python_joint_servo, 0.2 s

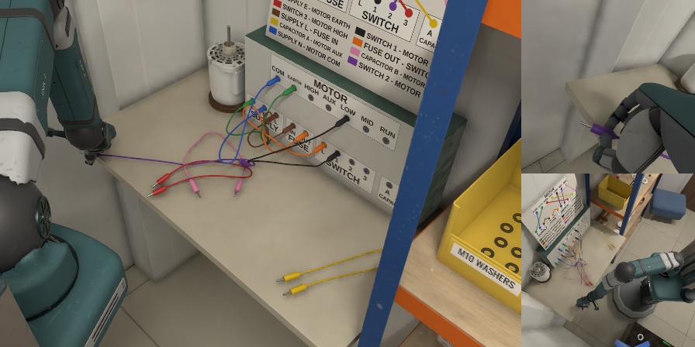R joints -22 66 102 -28 29, 583 239 818, 1 31 -95, 100 -1 0, 1, tips 18 35 106, 19 56 108, 7 45 63. Torso joints 759. Base. Camera -258 -393 1717, 69 19 -70, 27 -96 1
arm.servo_j([-0.378, 1.147, 1.775, -0.492, 0.499])
arm.gripper.move(0.001)
arm.move_thumb(0.018, 0.035, 0.106)
arm.move_index(0.019, 0.056, 0.108)
arm.move_middle(0.007, 0.045, 0.063)
torso.move(0.759)
base.move(0.000, 0.000, 0.000)

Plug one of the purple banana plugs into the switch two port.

arm.servo_j([-0.388, 1.148, 1.771, -0.490, 0.495])
arm.gripper.move(0.000)
arm.move_thumb(0.018, 0.043, 0.103)
arm.move_index(0.020, 0.049, 0.104)
